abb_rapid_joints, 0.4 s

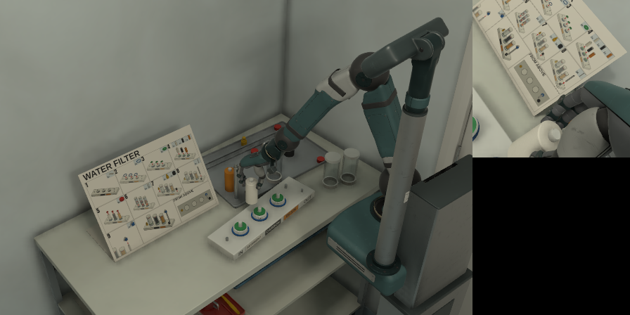R joints -25 16 133 -5 0, 468 210 158, 0 0 -100, 90 43 -1, 32, tips 15 23 124, 24 69 125, 6 70 125. Torso joints 691. Base. Camera -696 1084 1378, 65 -46 -61, -58 -81 -1
MoveAbsJ [-25.3,16.1,132.5,-5.3,-0.2], vmax, fine, tool0;
g_MoveTo 31.8;
Set_thumb [15.3,22.6,124.1];
Set_index [23.9,69.3,125.3];
Set_middle [5.5,69.6,124.8];
Set_torso [690.8];
Set_base [0.0,0.0,0.0];

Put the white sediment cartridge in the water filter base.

MoveAbsJ [-35.7,15.9,132.3,-4.6,0.6], vmax, fine, tool0;
g_MoveTo 17.3;
Set_thumb [17.3,48.1,116.8];
Set_index [22.0,54.5,121.4];
Set_middle [5.3,56.9,120.0];
